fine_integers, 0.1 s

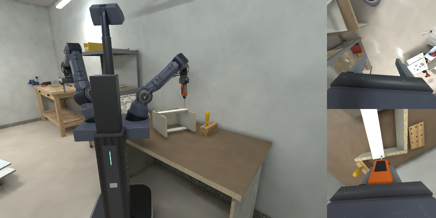R 352 -544 341, -10 -5 -99, 97 22 -11, 42. L 432 466 357, 11 7 -99, -46 89 2, 84. Base. Camera -1094 -247 597, 96 -7 -27, -8 -100 -1
35230,-54399,34144,-19210,-24210,1555,4178,43198,46592,35680,-7055,29345,695,8431,0,0,0

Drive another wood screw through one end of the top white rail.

35041,-54464,32409,-19335,-24031,1229,3180,43242,46505,35709,-7053,29348,731,8431,-1,1,1
